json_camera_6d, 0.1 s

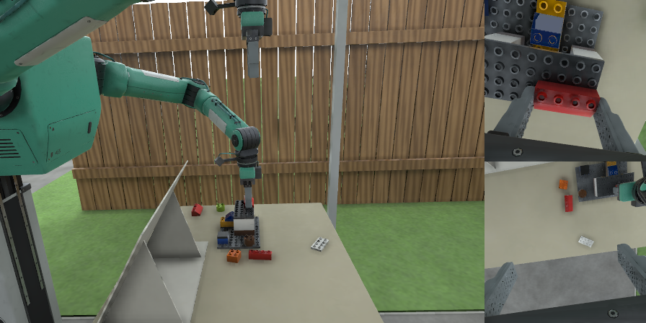R 25 -210 751, 3 96 29, 0 -29 96, 110. L 22 127 1077, 5 96 29, 3 -29 96, 63. Base. Camera 521, -4 -96 -29
{"right": {"position": [0.025, -0.210, 0.751], "rotation": [-0.999, 0.034, 0.005, -0.005, -0.289, 0.957], "gripper": 0.110}, "left": {"position": [0.022, 0.127, 1.077], "rotation": [-0.998, 0.039, 0.038, 0.026, -0.288, 0.957], "gripper": 0.063}, "base": [0.000, 0.000, 0.000]}

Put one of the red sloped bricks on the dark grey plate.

{"right": {"position": [0.026, -0.210, 0.751], "rotation": [-0.999, 0.033, 0.005, -0.005, -0.288, 0.958], "gripper": 0.110}, "left": {"position": [0.020, 0.136, 1.081], "rotation": [-0.999, 0.027, 0.035, 0.025, -0.289, 0.957], "gripper": 0.053}, "base": [0.000, 0.000, 0.000]}
